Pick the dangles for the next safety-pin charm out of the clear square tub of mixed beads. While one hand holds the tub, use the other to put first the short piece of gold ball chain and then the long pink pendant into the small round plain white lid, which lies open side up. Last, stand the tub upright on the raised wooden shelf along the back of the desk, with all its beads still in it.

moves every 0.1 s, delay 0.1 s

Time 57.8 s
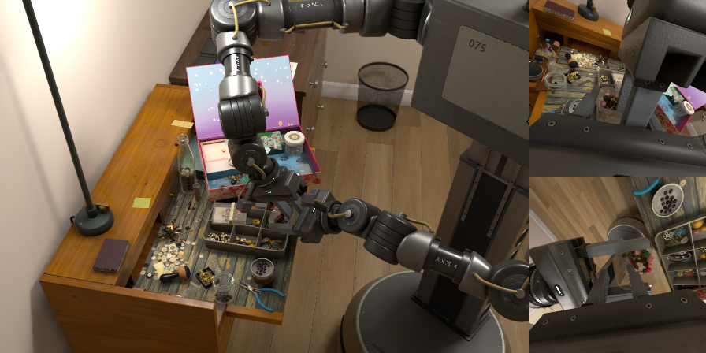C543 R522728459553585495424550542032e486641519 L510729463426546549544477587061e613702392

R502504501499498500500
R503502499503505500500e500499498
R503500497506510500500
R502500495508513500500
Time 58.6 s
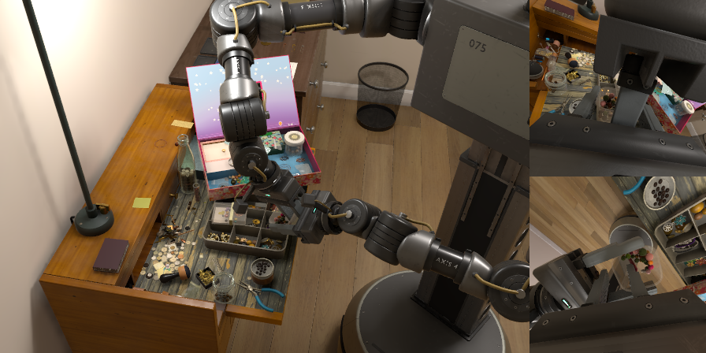C543 R523729457552585494437543565033e486642518 L510730462426547549544478587061e613702392

R500501497509516499500
R500501498506511500500
R501501499503506500500
hold
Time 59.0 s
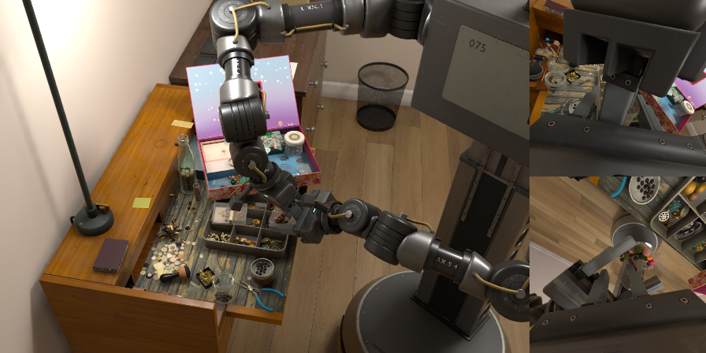C543 R522729456551586493451536580032e486643518 L510730462426547549544477587061e613702392

hold
R500501501 L500499500
R500502502500501499500
hold
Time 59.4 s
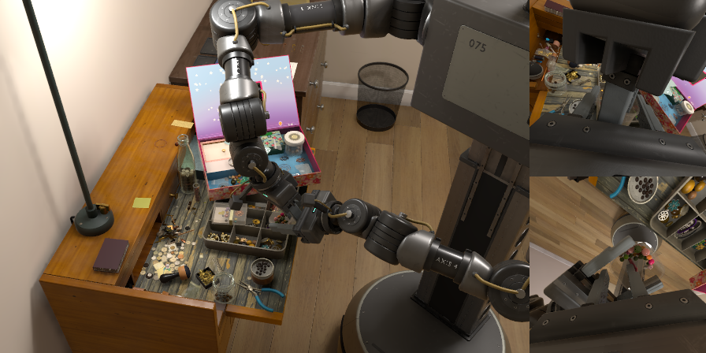C543 R522729456551585492453536580032e486643518 L510730463426546549544478587061e613702392

R500502501
hold
hold
R500502502
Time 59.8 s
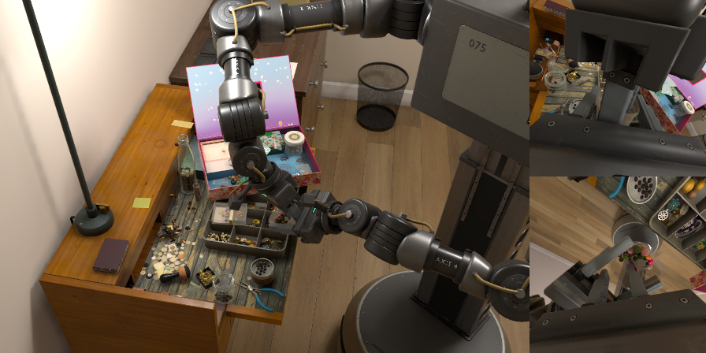C543 R522729456552585492453536581032e486644519 L510730463426546549544478587061e613702392

R500502503
R500502503
hold
hold
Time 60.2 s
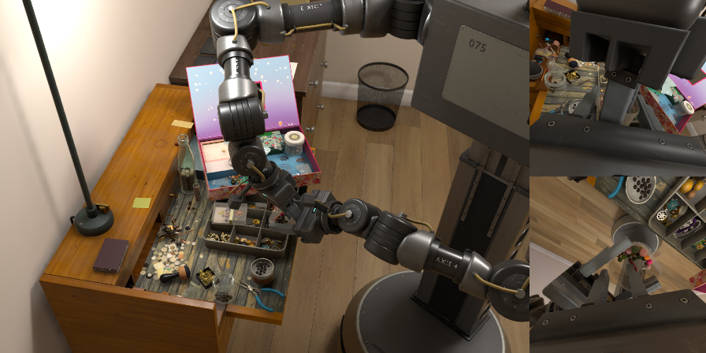C543 R522729457552585492453536581032e486644519 L510730463426546549544478587061e613702392

hold
R500499501498498500500
R499496501496497498500
R498497502491495495500
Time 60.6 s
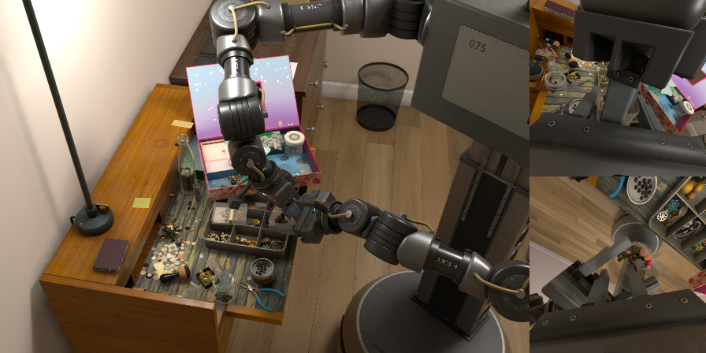C543 R521729457553584491452539578032e486643520 L510729462426546549544477587061e613702392

R497498504487494493509
R497498505486494492500
R498498504488495492500
R500499502493497495500
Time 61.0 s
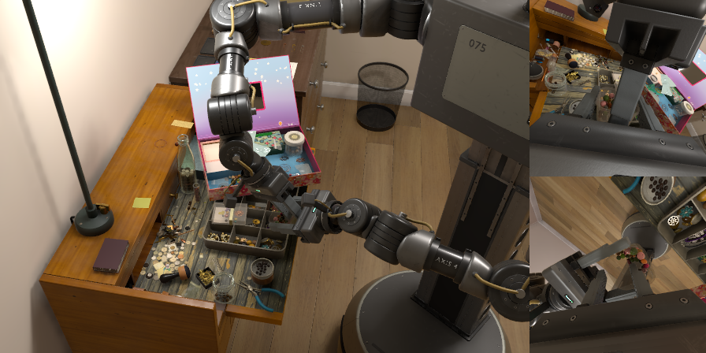C543 R520728459563575481451558565041e486646529 L510729463426546549544478587061e613702392

R501500500497499498500
R501500499
hold
hold
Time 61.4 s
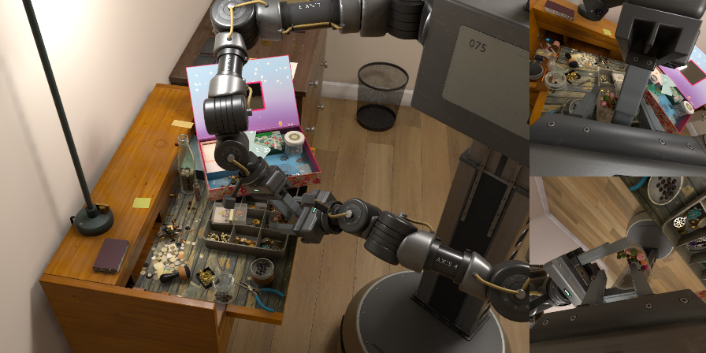C543 R521728459564574479451561563041e486647530 L510729462426546549544477587061e613702392

R500501500
hold
R500501501
R499501502500499500500
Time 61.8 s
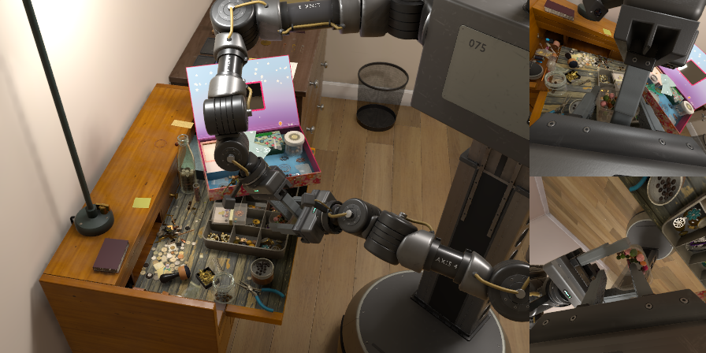C543 R520728459564574479451560563041e486647530 L510729463426546549544477587061e613702392

R499502503500497502500
R499503503501495504500
R500502502502497504500
R500501501
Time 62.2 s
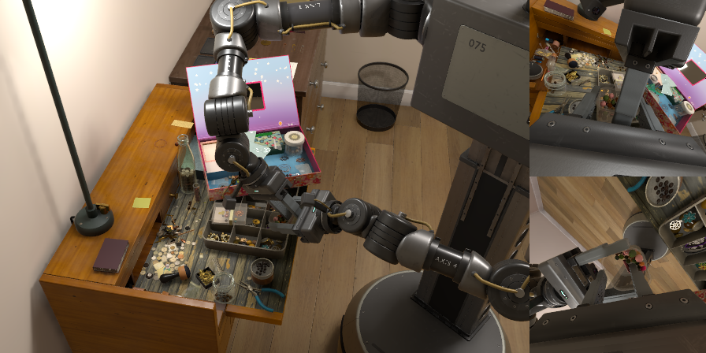C543 R520729459562576483446558561041e486646527 L510730463426546549544478587061e613702392

hold
hold
R498501499500499500504
R498501496500498501500
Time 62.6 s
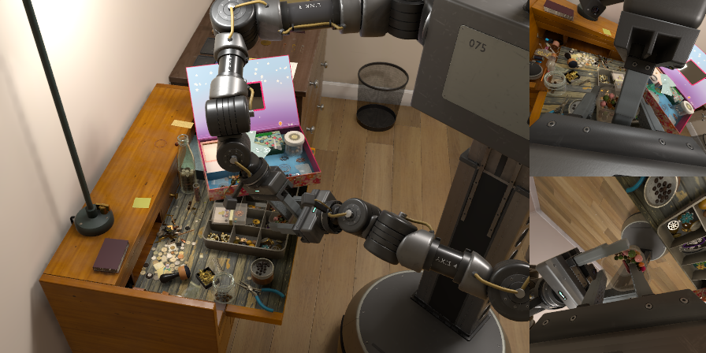C543 R520729460562577483445557561041e486646527 L510730463426546549544478587061e613702392

R498502497
hold
R501500503501500501500
R502500506501500502500
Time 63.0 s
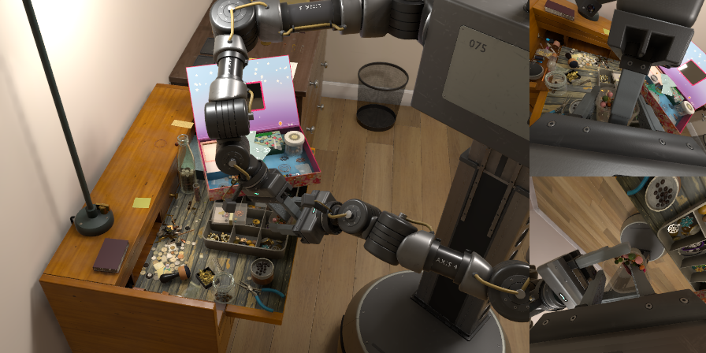C543 R520730459561578485444556560045e486646525 L510730463426546549544477587061e613702392

R500501502502500502500
R498502498502499502500e500495491
R498502496
hold
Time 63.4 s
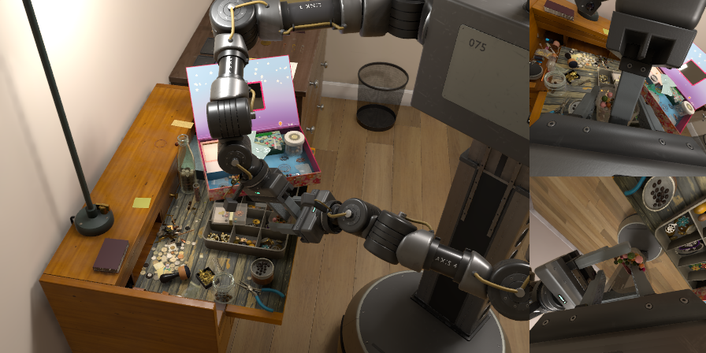C543 R519730459559579486442554561044e486645524 L510730463426546549544478587061e613702392

hold
hold
R501501503501498503500
R503502505503495506500
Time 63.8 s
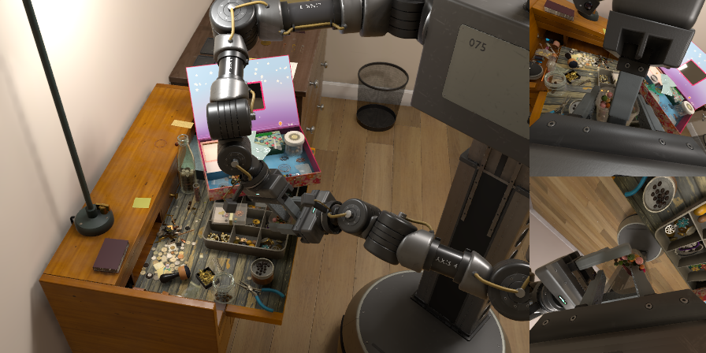C543 R519730459558580487440553560044e486644523 L510730463426546549544478587061e613702392

R504502505503494507500
R504503504502494507500
R502503502502495506500
R500503500502496504500
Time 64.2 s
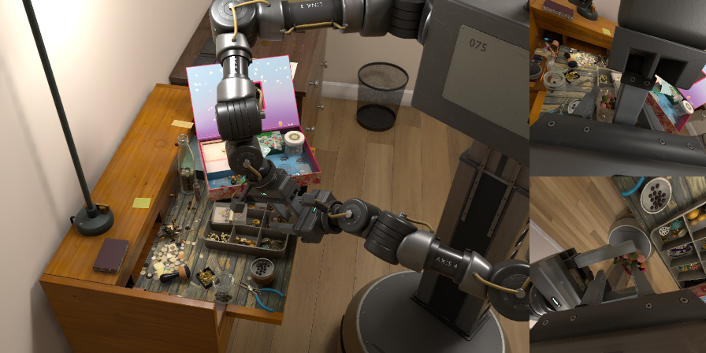C543 R521731459552585494431546557044e486642520 L510730463426546549544477587061e613702392

R501501499501497502500
R503499499500498501500
R503498499499499500500
R503499500
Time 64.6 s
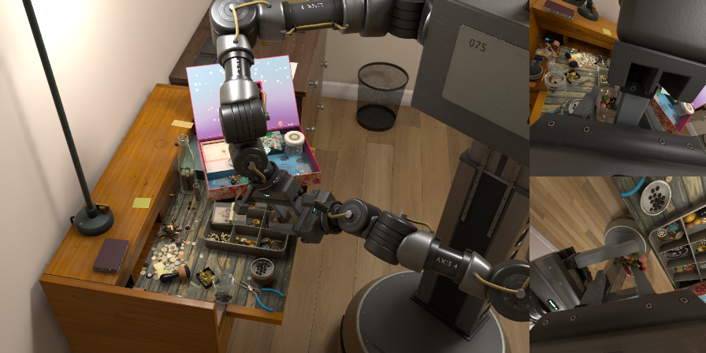C543 R521731459549587496428543554045e486641517 L510729462426546549544477587061e613702392

R502499500
hold
hold
hold
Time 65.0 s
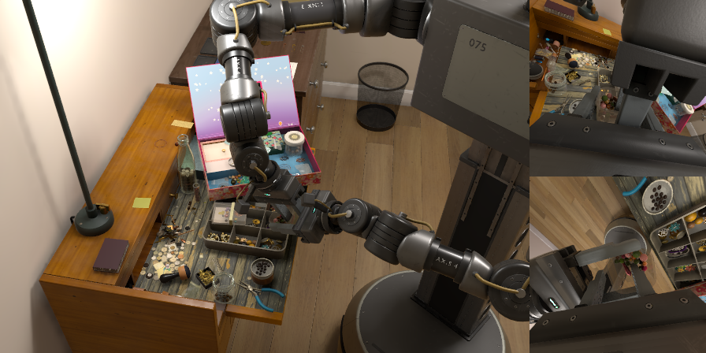C543 R521731459550587496428544554045e486641518 L510729462426546549544478587061e613702392

hold
R499498501499499499500
R499495501498498498500
R502494500496495499500
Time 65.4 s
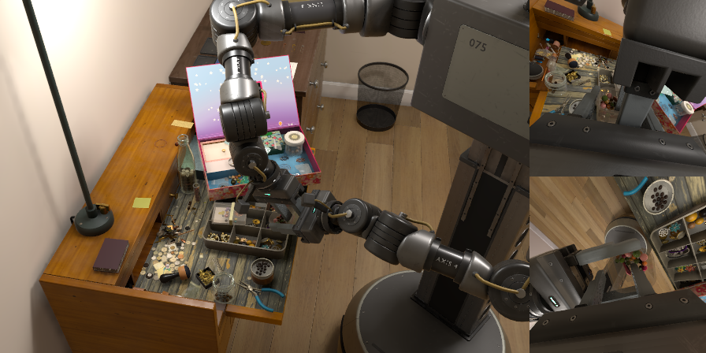C543 R521730459550586496428545553045e486641518 L510729462426546549544478587061e613702392

R506494500495493499500
R506498500497495499500
R504502500
R502503500
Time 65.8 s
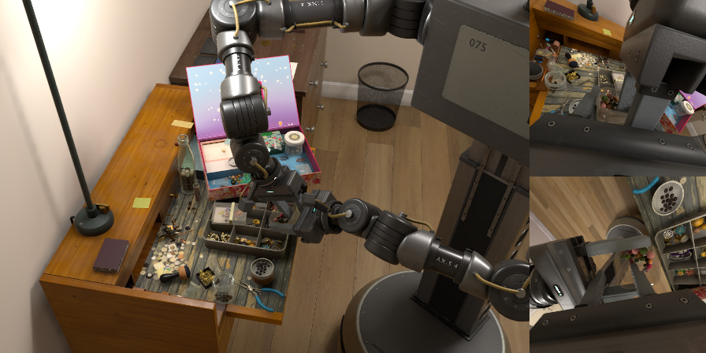C543 R523728459552585495425548545045e486640519 L510729463426546549544478587061e613702392

R500502499501501500500
R499502497503505500500
R498502496505509500500
R498503495506511500500
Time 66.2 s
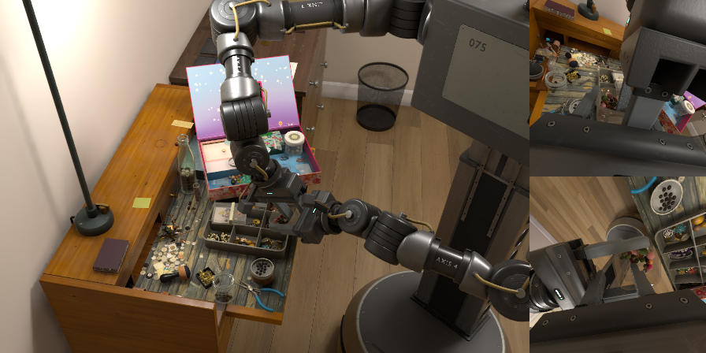C543 R523729458552585495427547550045e486641518 L510730462426547549544478587061e613702392

R498503495505510500500
R499502497503506500500
hold
hold
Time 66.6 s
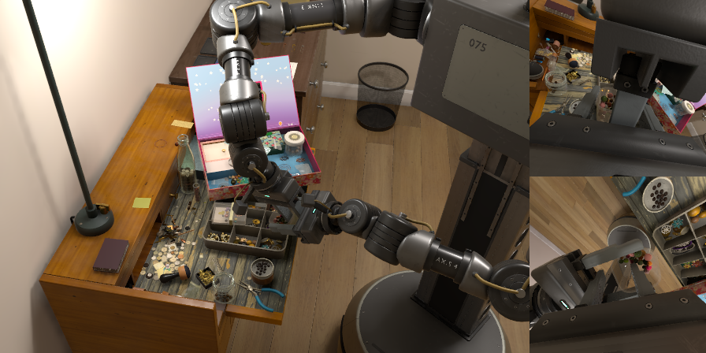C543 R522730457551586495433543561045e486642517 L510730462426547549544478587061e613702392

R502501499502503501500 L500498500502500502500
R503501499505505503500 L500498500504500504500
R504501499509506504500 L501497499507500506500
R504502498511508505500 L501497498508500507500
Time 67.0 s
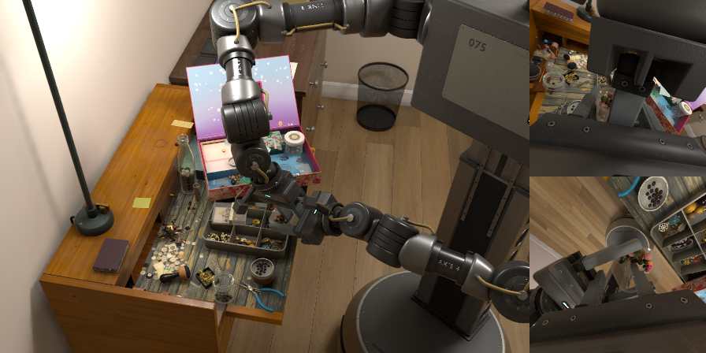C543 R522730457547588499436536568045e487641514 L510729463424540552545475586061e616704392

R504503498512509506500 L500498498508499507500
R503503498511510506500 L499498499508499507500
R502502499509509505500 L499498499506500506500
R502502499506508504500 L498498500504500504500
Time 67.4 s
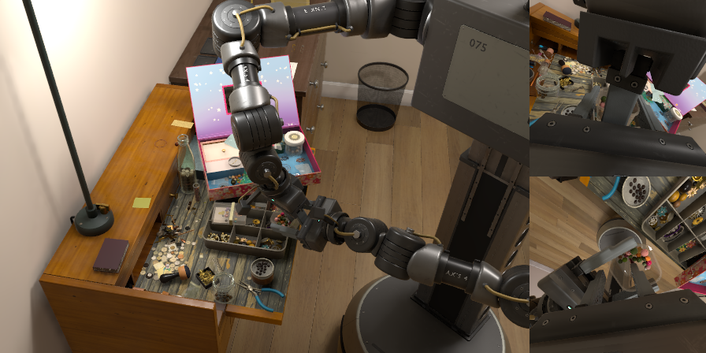C543 R523731456540592507443518580044e488640507 L511728462421527555548470583061e621708393

R502501499504505502500 L498499500
hold
R502501499
hold
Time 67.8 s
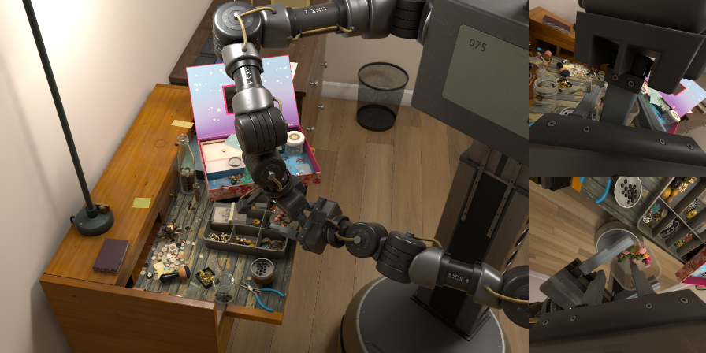C543 R523731456538592509446514583044e488640505 L511728462421525556548469582061e621709393

hold
R503501498499501499500
R503501497498501498500
R503500497
hold
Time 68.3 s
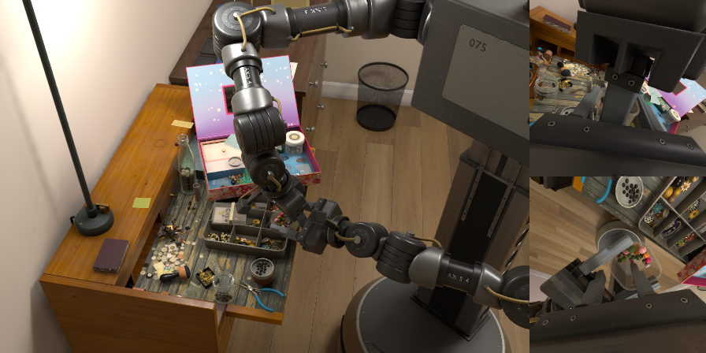C543 R523731456539592508446516583045e488640506 L511728461421526556548469582061e621709393

hold
R502501500500500500500
R500502501500500500491
R500502501e500497500
Re500498500
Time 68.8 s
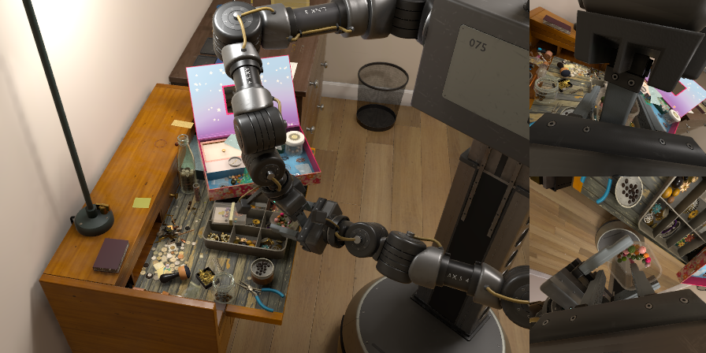C543 R522731456539592508446515583038e488640506 L511728462421525556548469582061e621709393

hold
hold
hold
hold
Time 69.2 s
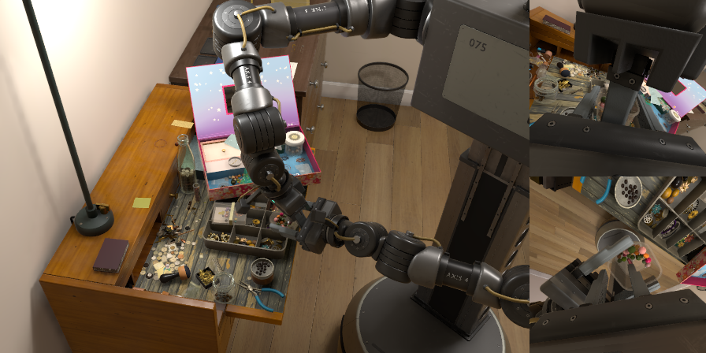C543 R522731456539592508446515583036e488639506 L510728462421525556548469582061e621709393

hold
R499496500499499499500
R496490501498497499500
R491484501498494499500
R488480502498492500500
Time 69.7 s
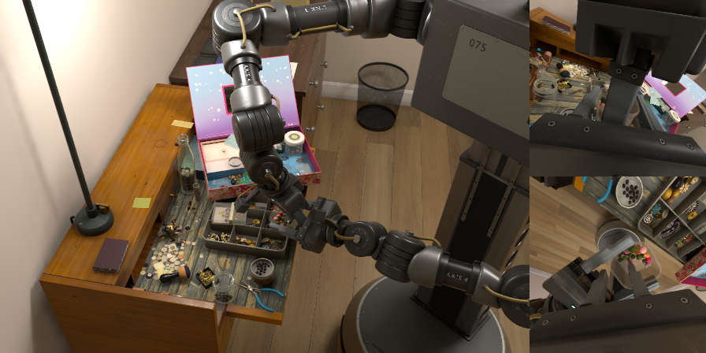C543 R521728456539592508444517581036e488637507 L510728462421525556548469582061e621709393

R488485505498492500500
R489493509499493501475
R492500509499495500500
R495503506499497500500
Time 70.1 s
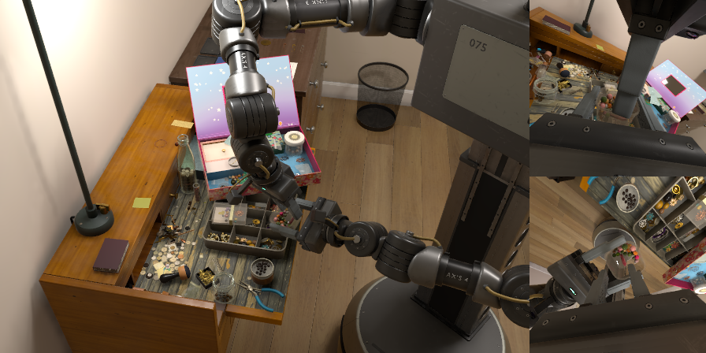C543 R517723459538592510436519574036e488633508 L510728462421525556548469582061e621709393

R498503503
hold
hold
R503508501
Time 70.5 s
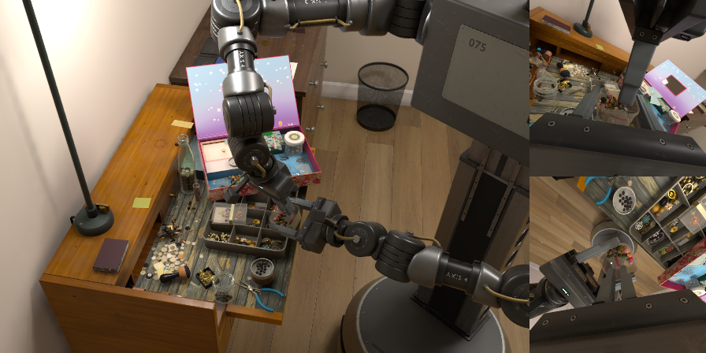C543 R515724460538592510434519572011e488633509 L510728462421525556548469582061e621709393

R506515502
R506516503
R505513502
R504508501
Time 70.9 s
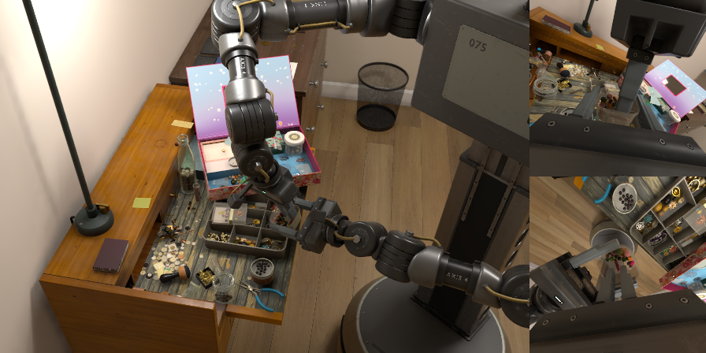C543 R517729461538592510434519572011e488638509 L510728462421525556548469582061e621709393

R503505501
hold
R500501500
hold
